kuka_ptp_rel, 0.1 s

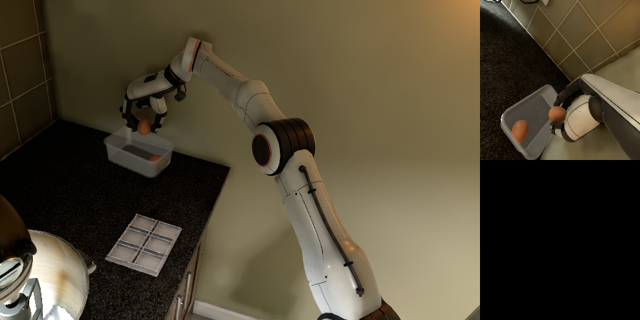R joints 48 54 41 12 71 -89, 686 -528 1031, 4 -14 -99, 99 15 2, 34, tips 21 38 176, 34 95 178, 9 93 177, -14 61 80, -31 59 72. Torso joints 516. Camera 282 359 1651, 8 -81 -59, -96 -23 17

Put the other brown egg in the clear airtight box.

PTP_REL {A1 -0.03, A2 0.02, A3 0.71, A4 0.47, A5 -0.78, A6 -0.16}
GRIP(19.4)
